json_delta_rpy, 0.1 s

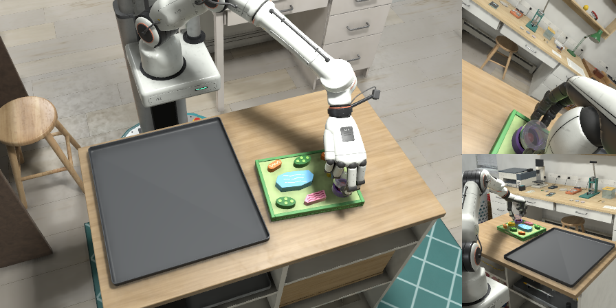R 749 365 938, 9 -3 -100, 98 -19 9, 48, tips 21 31 176, 34 100 178, 9 101 178, -14 61 79, -31 60 72. Base. Camera 1370 -208 2040, -58 21 -79, 33 94 0

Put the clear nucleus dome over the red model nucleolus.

{"arm": {"position": {"x": 0.2, "y": 0.2, "z": -0.7}, "grip": 0.24}}
